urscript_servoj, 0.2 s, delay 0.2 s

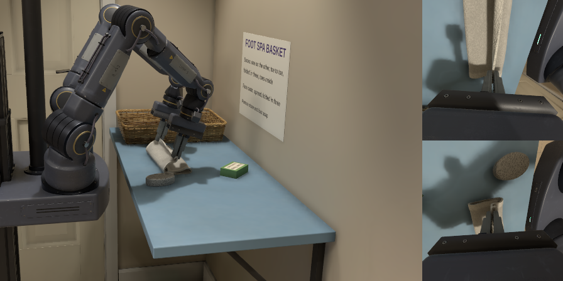R joints -38 41 -19 97 1 69 111, 386 -52 60, -31 -1 -95, -95 -3 31, 4. L joints 0 30 13 106 -21 69 -59, 371 158 58, -31 -2 -95, -95 -6 31, 3. Torso joints 406. Base. Camera 49 -1615 538, 27 93 -26, 96 -27 4
servoj([-0.6564, 0.7087, -0.3376, 1.6884, 0.0116, 1.1987, 1.9400]) # right
rq_move(246) # right
servoj([-0.0087, 0.5177, 0.2217, 1.8464, -0.3676, 1.2113, -1.0249]) # left
rq_move(247) # left
set_torso([0.406])
set_base([0.000, 0.000, 0.0000])

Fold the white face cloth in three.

servoj([-0.5659, 0.8630, -0.3235, 1.5082, 0.0411, 1.2875, 1.8805]) # right
rq_move(214) # right
servoj([0.0141, 0.6787, 0.1993, 1.6757, -0.3680, 1.2836, -1.0750]) # left
rq_move(212) # left
